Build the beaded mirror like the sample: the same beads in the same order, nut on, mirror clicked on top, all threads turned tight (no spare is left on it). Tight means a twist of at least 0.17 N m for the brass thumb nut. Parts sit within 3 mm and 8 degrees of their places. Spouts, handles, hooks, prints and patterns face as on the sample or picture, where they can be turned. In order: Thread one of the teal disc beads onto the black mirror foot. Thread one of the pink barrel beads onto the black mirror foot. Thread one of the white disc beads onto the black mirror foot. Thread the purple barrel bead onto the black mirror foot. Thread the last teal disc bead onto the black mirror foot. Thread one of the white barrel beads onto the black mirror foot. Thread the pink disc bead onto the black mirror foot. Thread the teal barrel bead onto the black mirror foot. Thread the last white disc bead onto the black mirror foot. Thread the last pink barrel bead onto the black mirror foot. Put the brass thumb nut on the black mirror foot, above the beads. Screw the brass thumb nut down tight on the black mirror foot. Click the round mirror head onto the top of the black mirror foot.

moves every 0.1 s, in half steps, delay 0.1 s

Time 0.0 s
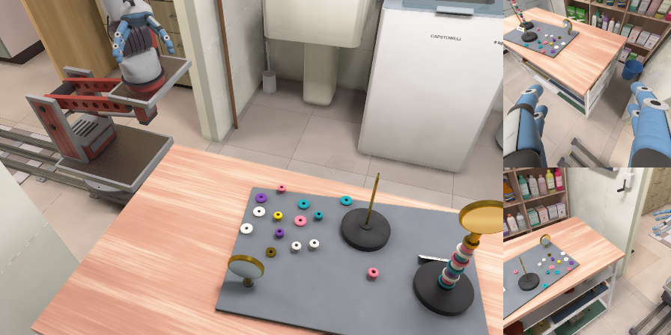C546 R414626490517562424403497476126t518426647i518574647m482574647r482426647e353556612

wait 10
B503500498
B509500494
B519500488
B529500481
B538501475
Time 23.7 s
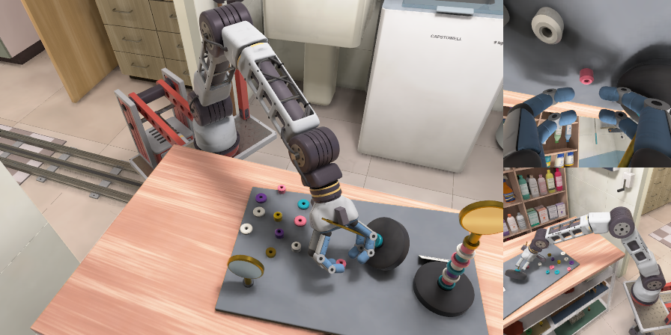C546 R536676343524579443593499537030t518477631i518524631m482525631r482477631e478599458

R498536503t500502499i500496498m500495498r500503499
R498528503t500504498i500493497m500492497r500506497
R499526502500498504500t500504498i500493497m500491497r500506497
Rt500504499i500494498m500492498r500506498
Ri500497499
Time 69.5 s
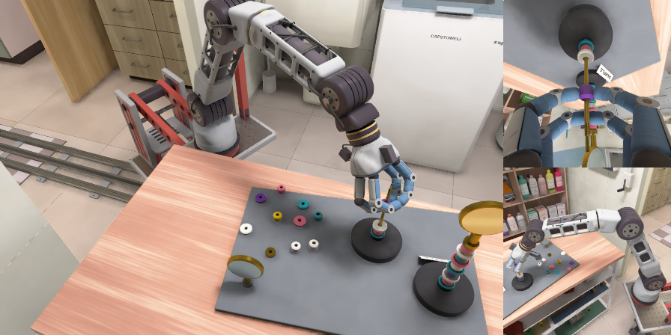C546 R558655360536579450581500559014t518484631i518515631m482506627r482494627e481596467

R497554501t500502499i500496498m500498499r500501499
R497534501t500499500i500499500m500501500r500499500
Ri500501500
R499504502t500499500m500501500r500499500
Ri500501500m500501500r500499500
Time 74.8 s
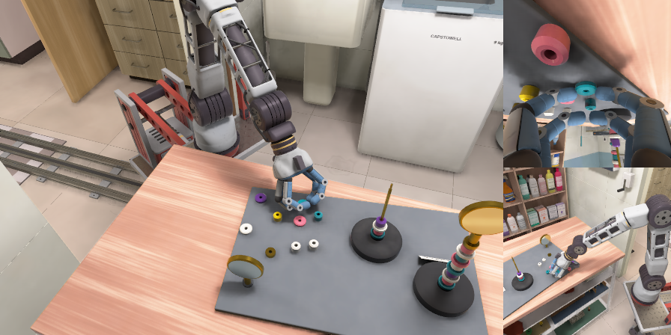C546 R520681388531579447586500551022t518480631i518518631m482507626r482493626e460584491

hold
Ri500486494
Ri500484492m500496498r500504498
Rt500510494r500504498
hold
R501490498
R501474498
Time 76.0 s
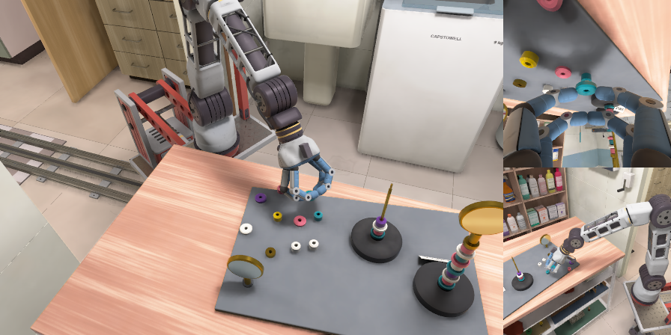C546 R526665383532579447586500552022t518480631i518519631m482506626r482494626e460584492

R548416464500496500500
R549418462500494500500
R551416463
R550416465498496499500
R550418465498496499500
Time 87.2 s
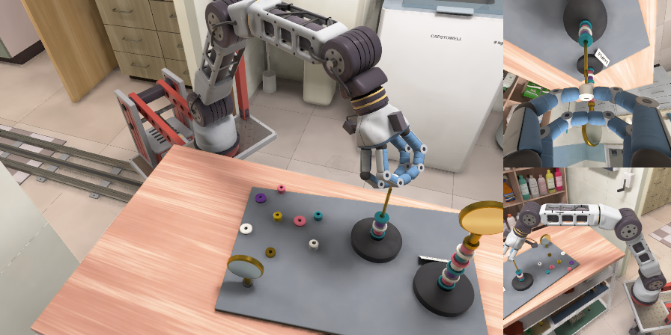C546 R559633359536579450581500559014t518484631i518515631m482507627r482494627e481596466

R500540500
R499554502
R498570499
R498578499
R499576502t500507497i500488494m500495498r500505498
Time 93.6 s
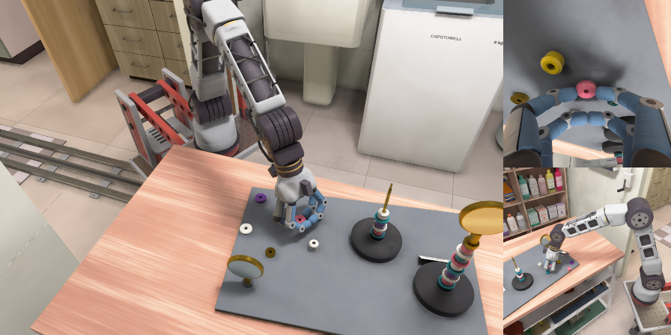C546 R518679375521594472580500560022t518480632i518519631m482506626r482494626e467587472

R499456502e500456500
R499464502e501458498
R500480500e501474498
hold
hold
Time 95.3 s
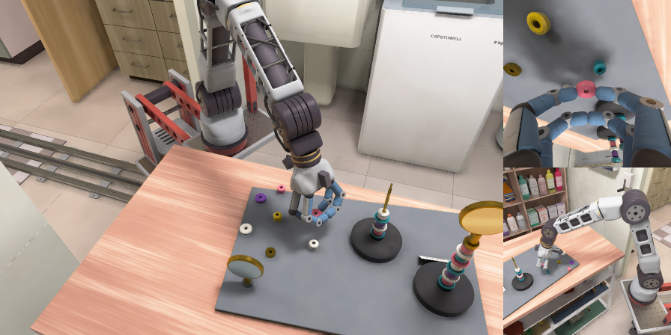C546 R526672372521594472580500560022t518480632i518519631m482506626r482494626e475579469

hold
R500486500
R503468499
R511448497
R521438492
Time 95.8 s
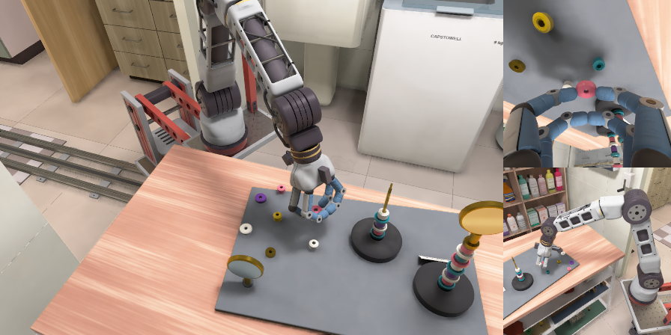C546 R527666372521594472580500560022t518480632i518519631m482506626r482494626e475578470

R537422485500502500500
R547410480
R553404478500502500500
R555404479501502498500
R556406478501502498500
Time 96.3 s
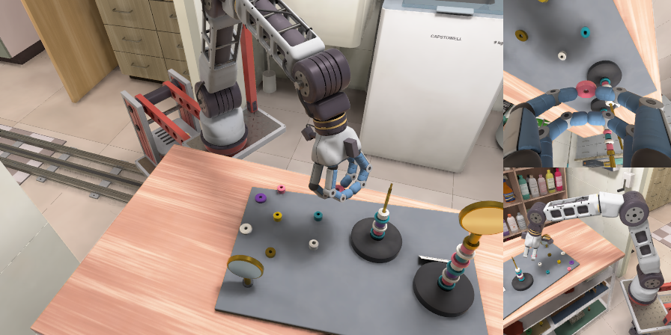C546 R539642367520594472581500558022t518480632i518519631m482506626r482494626e480580467

R559412475500502500500
R569434472500502500500
R574460470
R562484475500502500500
R544498482
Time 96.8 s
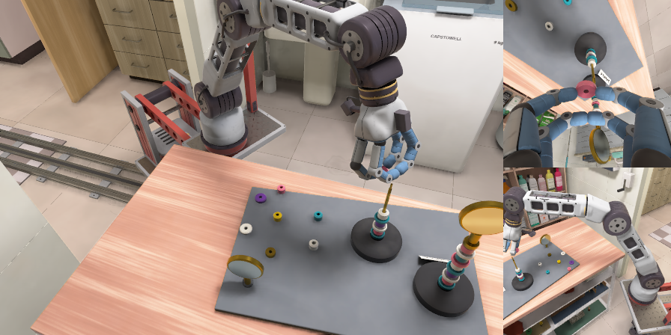C546 R556627360519594472582500557022t518480632i518519631m482506626r482494626e492590454

R522502490
hold
R500500500499500497500
hold
hold
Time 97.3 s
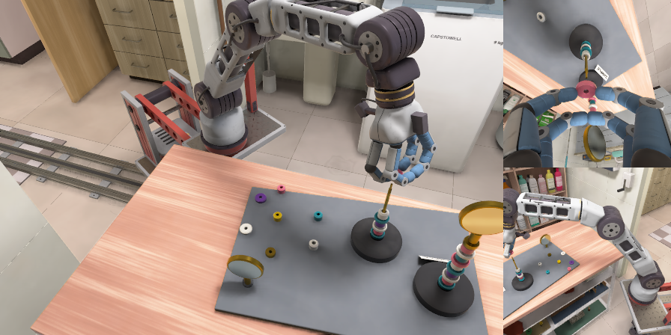C546 R558627359520594471583500556022t518480632i518519631m482506626r482494626e494592453

R500500500
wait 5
R498500499
hold
hold
hold
R499512502
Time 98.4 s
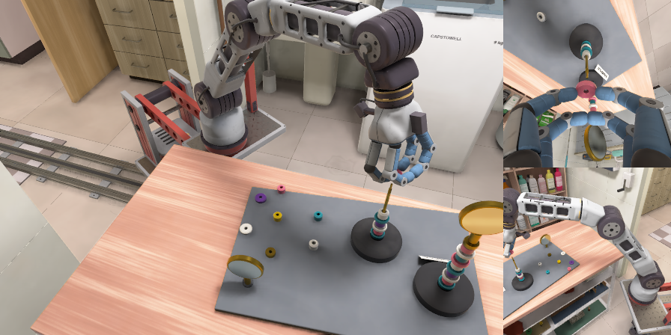C546 R558627359520594471583500556022t518480632i518519631m482506626r482494626e494592452

R499526502t500511493i499485493
R500532500
R500532500
R499530502t501510494i499485492
R499532502i499484492
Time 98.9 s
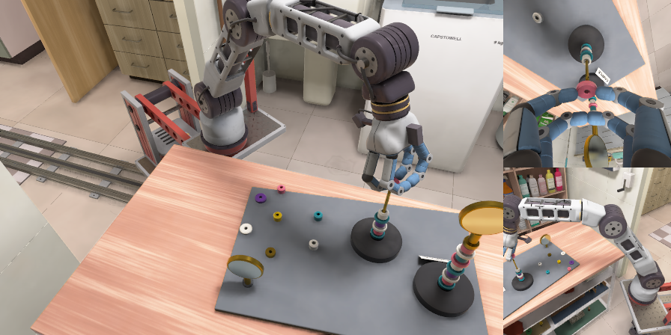C546 R558635359520594471583500556022t518481631i518519632m482506626r482494626e493590454

R500542500i499484492
R500554500i499484492
R498566499i499484492
R497568501t500507497i499488494m500497499r500503499
R497556501t500502499i500496498m500499500r500501500
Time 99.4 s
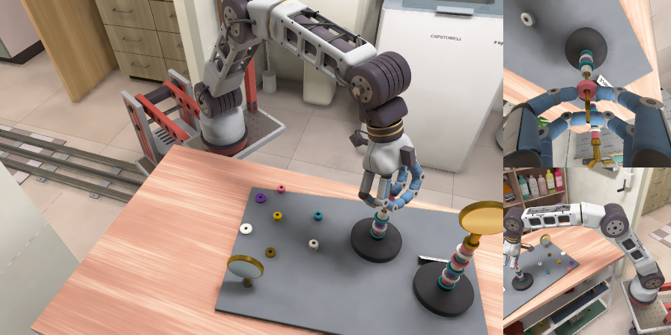C546 R558650359520594471582500557022t519481631i518519632m482506626r482494627e492590455

R497536501t500499500i500500499m500501500r500499500
R497518501i500501500
Rt500498500i500501500
R500502500t500498500i500501501m500501500r500499500
Rt500496500i500503500m500503500r500497500
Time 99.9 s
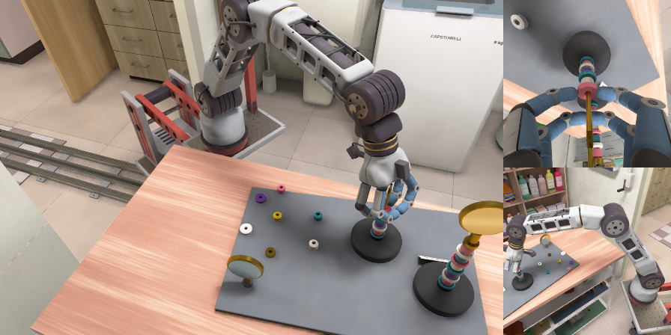C546 R558654359520594471582500557025t519479631i518521632m482508627r482492627e492590455

Rt500495500i500507500m500510502r500490502
Rt500493501i500510499m500515503r500484503
Rt500494501m500515503r500484503
Rt500498500i500503499m500511502
R499500502i500499499
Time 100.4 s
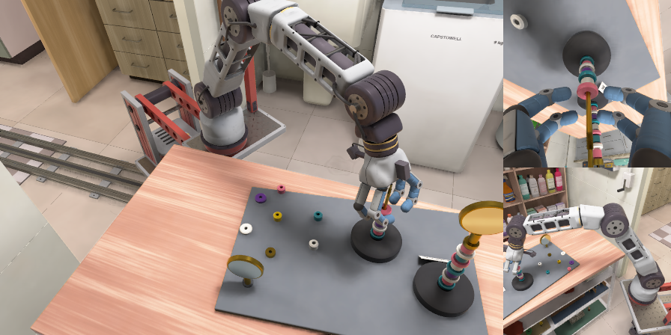C546 R558654359520594471582500557043t519471631i518530631m482524630r482475630e492590455

R494498510i500497499
R485494521
R472492539r500499500
R459498552500502500500t500503499i500499500m500499500r500501500
R444520550502504501500t500504499i500496500m500497500r500503500
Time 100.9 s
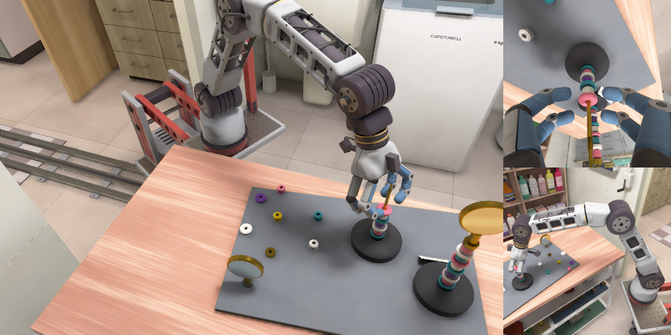C546 R552654367520593471583500556038t519473631i518528630m482526630r482473630e487584463

R435546538502508501500t500502499i500497499m500497499r500503499
R430564530502510501500t499500500i500499500m500499500r500501500
R432564527499508502500
R439562524501508503500t500502499i500495499m500496499r500505499
R445554521502508501500t500500501i500499501m500499501r500501501
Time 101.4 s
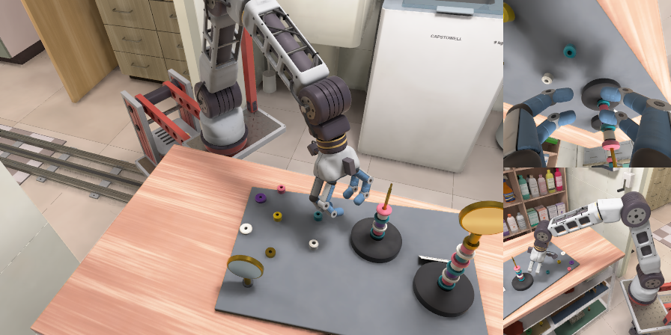C546 R535668375517594470586500550033t518475630i518525630m482524630r482476630e479579471

R460542516t500501500i500498500m500498500r500502500
R473526509500504500500t500501501i500501501m500501501r500498501
R488512504t500501500
hold
hold
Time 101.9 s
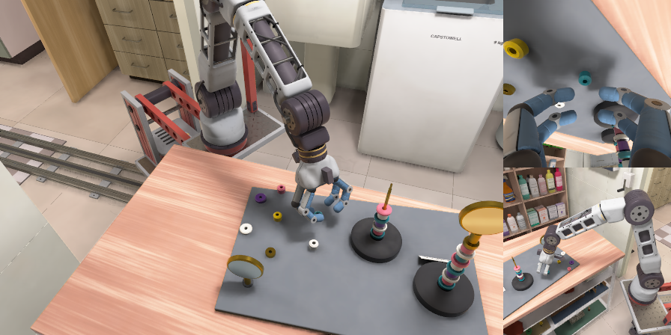C546 R528675377516594470588500548031t518477630i518524631m482523631r482476631e477578472

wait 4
R498510499
R497522498
R497528498
R498528499t500502500i500498500m500498500r500502500
R500526500m500499500
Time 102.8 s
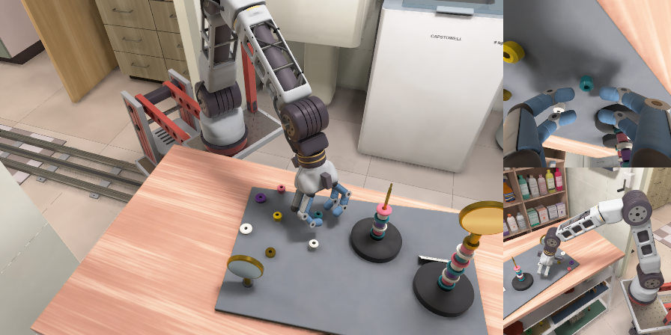C546 R528680377517594470588500548030t518477630i518523631m482523631r482477631e478579470

R500522500t500502499i500496498m500496498r500504498
R500512500t500501500i500499500m500499500r500501500
hold
Rt500502499i500496499m500496499r500504499
Rt500500501i500499500m500499500r500501500
Rt500503501i500496501m500496501r500504501
Rt500504501i500496501m500496501r500504501
hold
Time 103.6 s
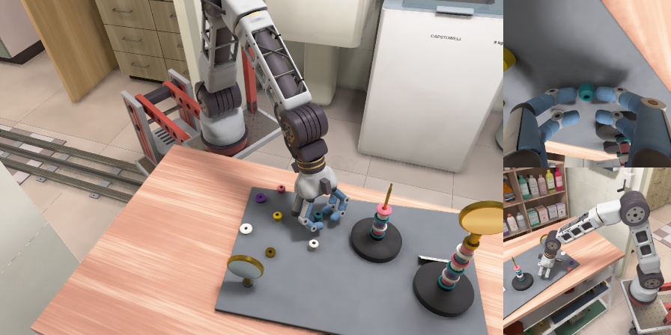C546 R528683377517594470588500548021t518481631i518518631m482518631r482481631e478579469

Rt500504500i500495500m500495500r500505500
Rt500499500i500500499m500495500r500505500
Rt500498499i500500499m500495500r500505500
Rt500503498i500494497m500497498r500503498
Rt500507496i500490495m500494495r500506495
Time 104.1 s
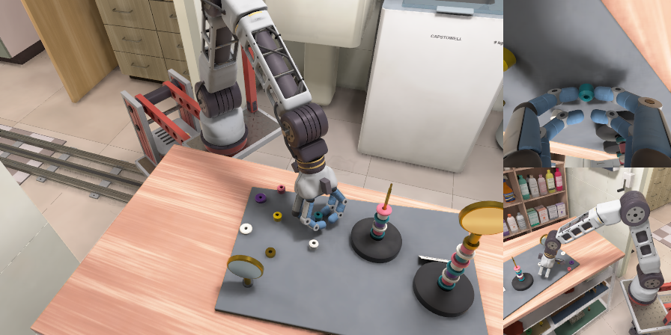C546 R528683377517594470588500548019t518481631i518517631m482511631r482489631e478579469

Rt500509495i500486493m500491493r500509493
Rm500493496r500507496
Rt500509496i500486494m500494498r500506498
hold
hold
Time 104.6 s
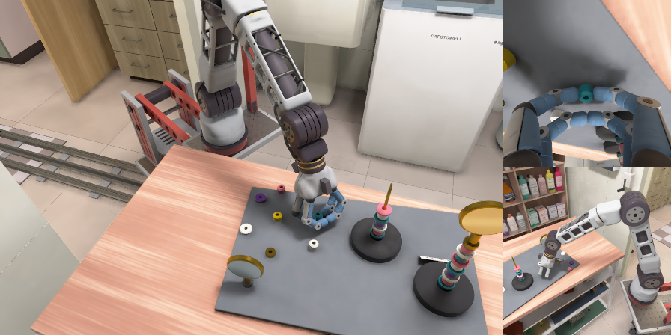C546 R528683377517594470588500548015t518484630i518515630m482506627r482494627e478579469

hold
R500486500
R500470500
R507452497500498500500
R515440490
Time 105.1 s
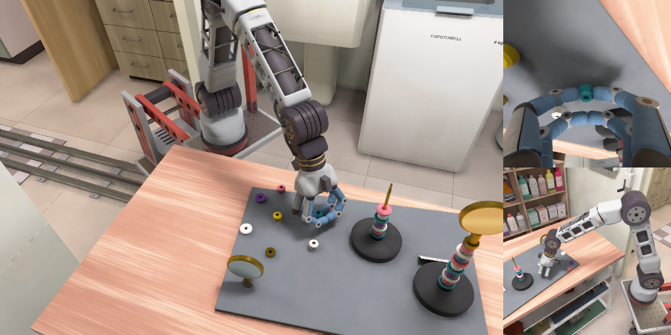C546 R528679377517594470588500548015t518484631i518515631m482506627r482494627e477578471

R526424483500496500500
R536412480500496500500
R540404477500496500500
R541402476500494500500
R541404476
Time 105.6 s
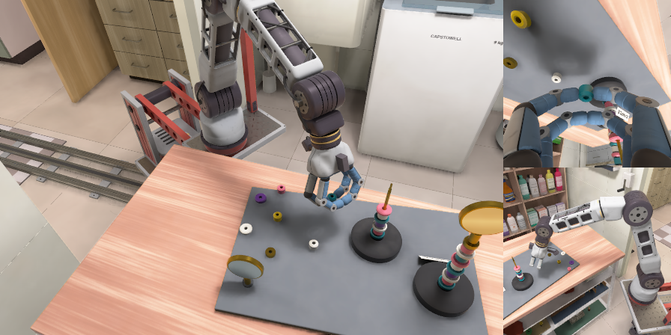C546 R536656372517594470586500551015t518484631i518515631m482506627r482494627e479579470

R543406475500496500500
R544406473500494500500
R548414471500494500500
R556436466500494500500
R563460461
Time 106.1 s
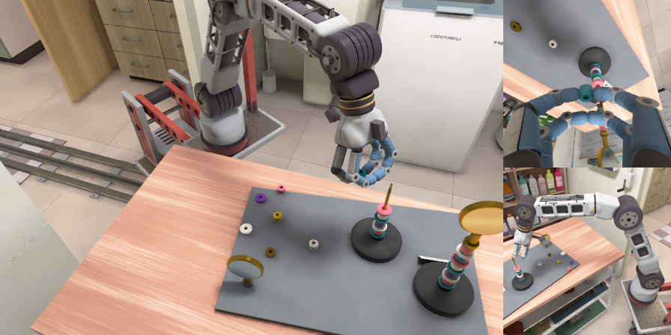C546 R548632365518594471584500554015t518484631i518515631m482506627r482494627e487585460

R554486465500496500500
R536498475
R517502487
hold
hold
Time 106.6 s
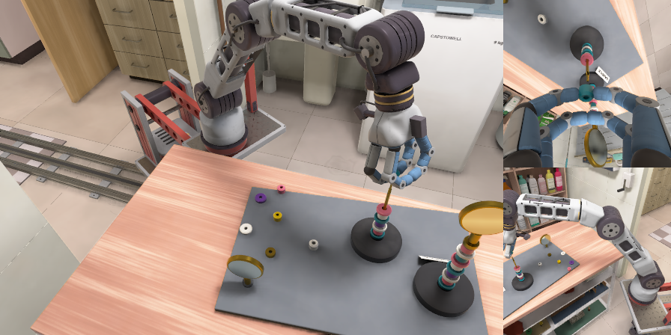C546 R558629359519594472583500556015t518484631i518515631m482506627r482494627e495593452

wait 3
Ri500486492
hold
hold
R502510501
R502520504
R501528503
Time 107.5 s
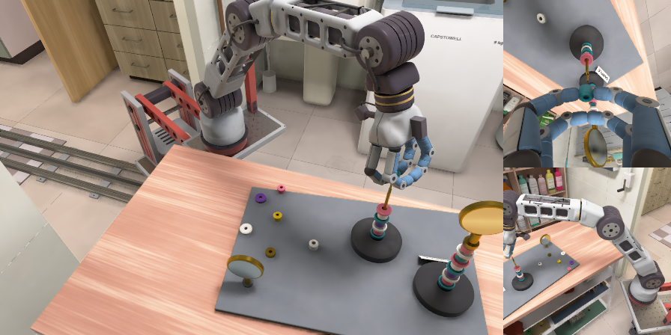C546 R558631359519594472583500556015t518484631i518515631m482506627r482494627e494592453

R499528502
R500528500
R502528501
R500538500
R500548500
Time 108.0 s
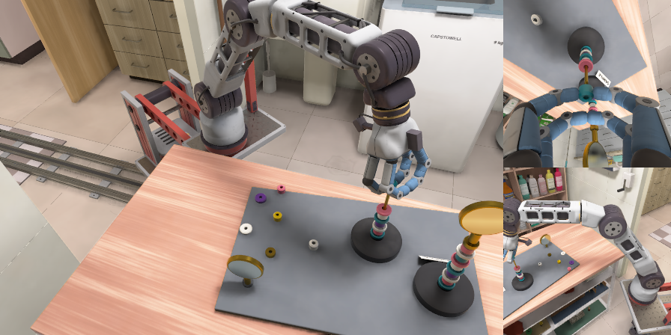C546 R558638359519594472583500556015t518484631i518515631m482506627r482494627e493591454

R500556500
R499558502t500507497i500489494m500496498r500504498
R497544501t500502499i500496498m500499499r500501499
R498528499t500499500i500500501m500501500r500499500
R500514500i500501500
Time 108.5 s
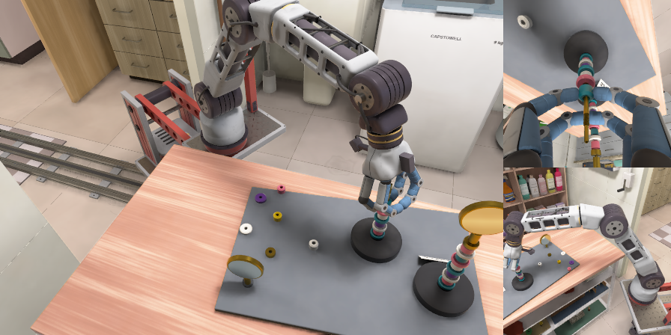C546 R558651359519594472583500556016t518483631i518515631m482506627r482493627e493590455

Rt500499500m500501500r500499500
Rt500499500i500501500m500501500r500499500
Rt500497500i500503500m500503500r500497500
Rt500493500i500507499m500509501r500491501
Rt500493500i500508499m500514502r500487502
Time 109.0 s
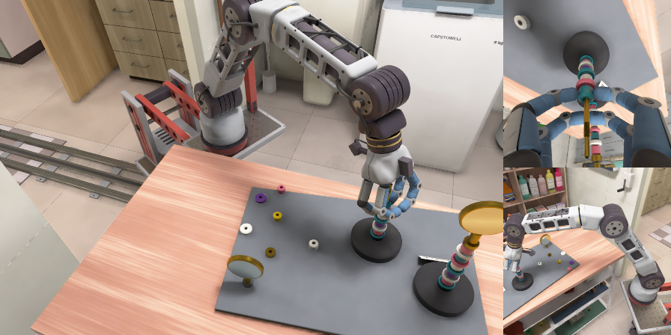C546 R558652360519594472583500556021t518480631i518518631m482509628r482491628e493590455

Rt500497499i500505499m500512502r500488502
Rt500501500i500502500m500508502r500492502
hold
R499500502
R493498512
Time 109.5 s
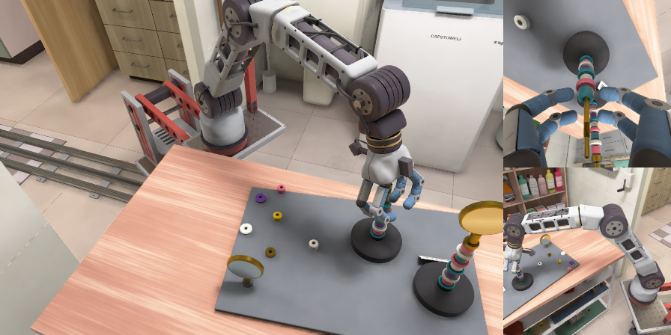C546 R558652360519594472583500556031t518476631i518524630m482523630r482477630e493590455

R483494525t500499500m500501500r500499500
R462490543500502500500t500496500i500504500m500505500r500496500
R443490552r500496500
R418496539500506500500i500503500
R400506519500510500500
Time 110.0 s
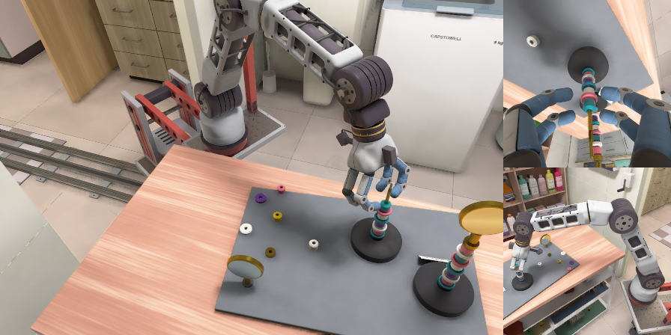C546 R549651369519594471583500556037t518473631i518527631m482527631r482474631e484582466

R391512506502510501500r500499500
R393516503502510501500
R394524501502510501500
R394528501500512500500
R396538502500512500500
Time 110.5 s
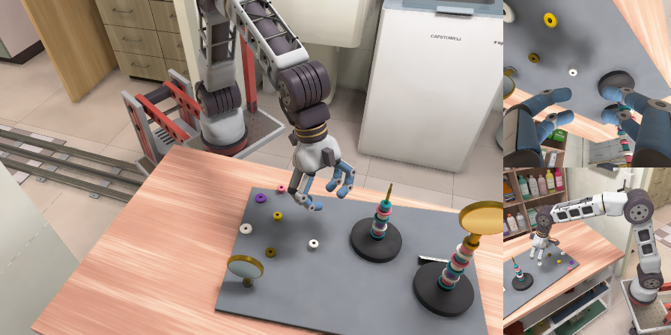C546 R521655370516594470588500548038t518473631i518527631m482528631r482473631e472577473

R400544503501512503500
R405552503501510503500
R407554502502510501500
R412554503500510500500
R422550502499510502500
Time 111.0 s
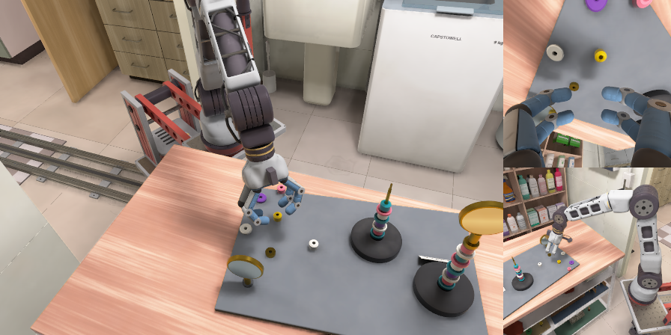C546 R495668370513594470592499539038t518473631i518527631m482528631r482473631e465575475

R441536501501508503500
R462524500502504501500
R481512500
hold
hold
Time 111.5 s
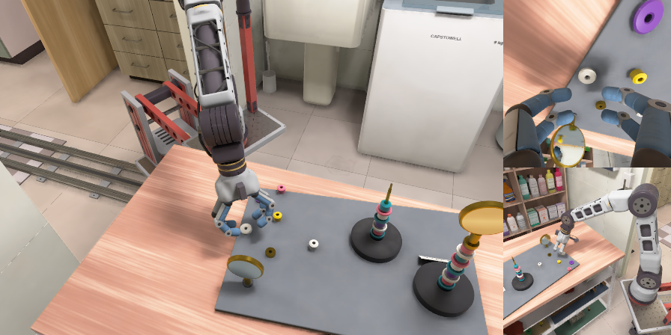C546 R484675370512594469594500535038t518473631i518527631m482528631r482473631e463576474

hold
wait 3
R501510503
R502520504
R503526502
R502526501t500502500i500498500m500498500r500502500
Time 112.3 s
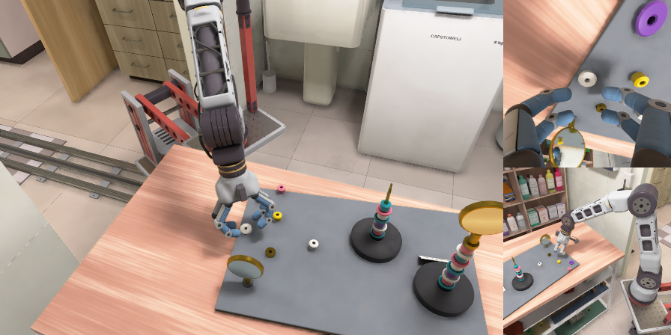C546 R484678371512594469594500535038t518473631i518527631m482528631r482473631e464576473

R501526503500502500500
R500522500t500503499i500496499m500496499r500504499
R500512500t500501500i500499500m500499500r500501500
R500504500t500499500i500499500m500499500r500501500
R500500500t500502498i500495498m500495498r500505498
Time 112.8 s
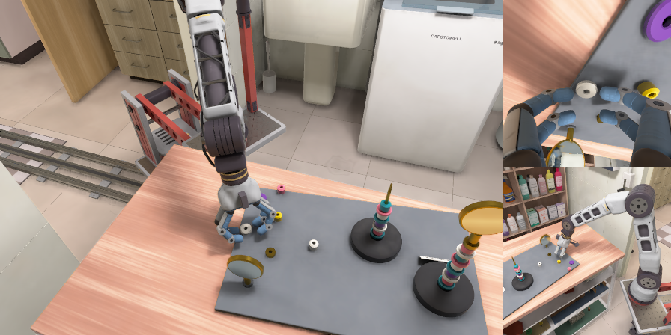C546 R484683371511594469594500534033t518475631i518525630m482525630r482475630e464577471

Rt501500500i500499500m500499500r500501500
Rt500504501i500496501m500496501r500504501
Rt500506501i500495501m500495501r500505501
Rt500510500i500491500m500491500r500509500
Rt500509500i500495500m500495500r500505500
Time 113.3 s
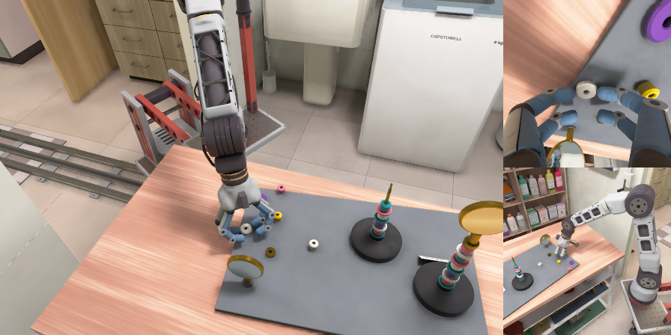C546 R484683371511594469594500534024t518480631i518520631m482520631r482481631e464577471

Rt500498499i500500499m500495500r500505500
Rt500500498i500496498m500499500r500501500
Rt500503496i500491495m500495497r500505497
Rt500507496i500487494m500491494r500509494
Rt500509495i500486493m500490494r500510494
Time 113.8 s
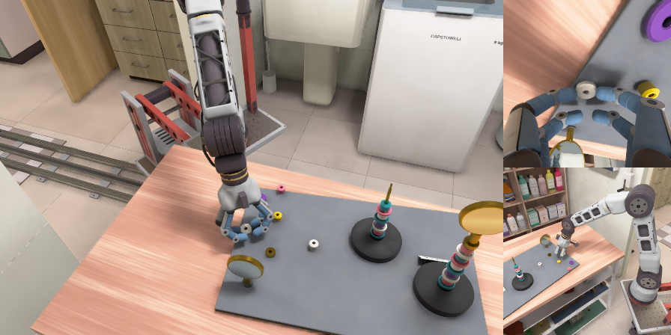C546 R484683371511594469594500534023t518480631i518519631m482513629r482488629e464577471

Rt500510495i500485493m500492496r500508496
Rm500495499r500505499
Ri500484493
hold
hold
R500486500
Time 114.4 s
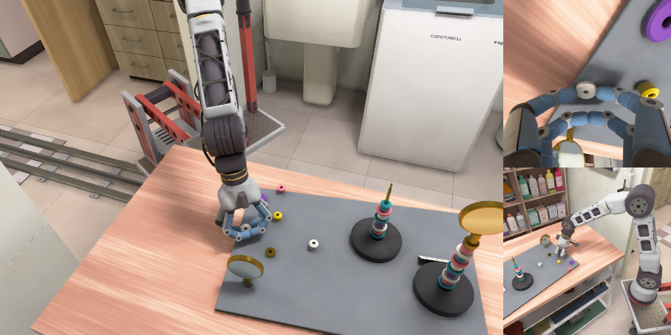C546 R484683371511594469594500534022t518480631i518519631m482506627r482494627e464577471

R504470500
R520454498500498500500
R539446493500496500500
R560436490500492500500
R578432487500492500500
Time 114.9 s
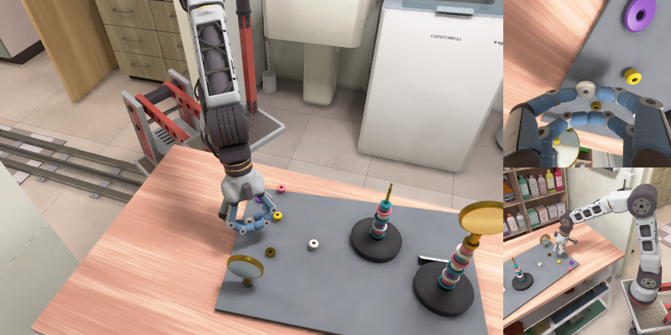C546 R490673370512594469593500536022t518480632i518519631m482506627r482494627e465576474

R587430485500492500500
R587430485500492500500
R587430485500490500500
R588430486500490500500
R588430486501490498500
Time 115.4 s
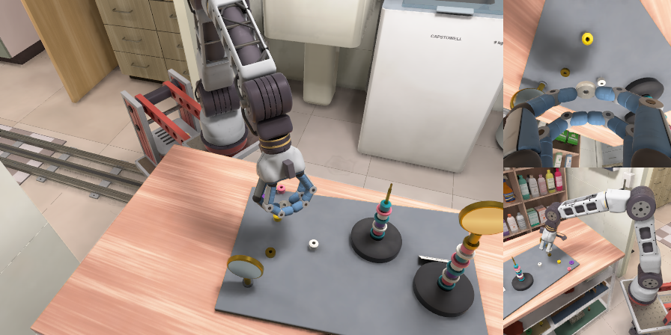C546 R512654366513594470590501543022t518480632i518519631m482506627r482494627e472577471

R587430485499492497500
R587432485499492497500
R588430486500490500500
R589434484500490500500
R591440485500490500500
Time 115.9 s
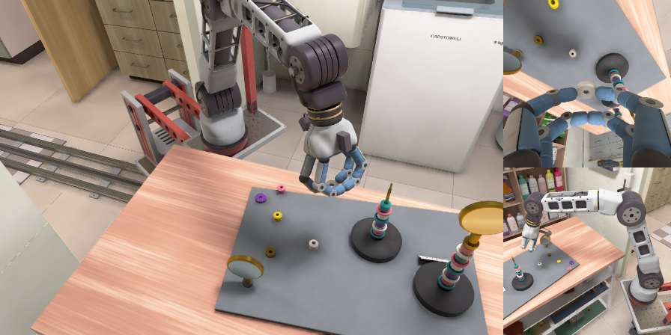C546 R535635363516595472586500550022t518480632i518519631m482506627r482494627e482583462

R591456485498492499500
R589476484498492499500
R571492487501494498500
R547502491501496498500
R521502496
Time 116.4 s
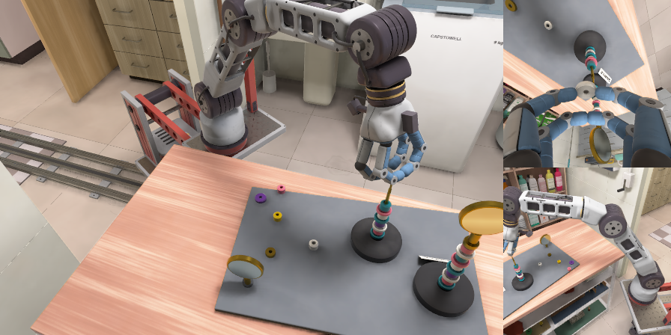C546 R557627360518595473583500556022t518480632i518519631m482506627r482494627e495593451

hold
hold
hold
hold
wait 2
R500512500
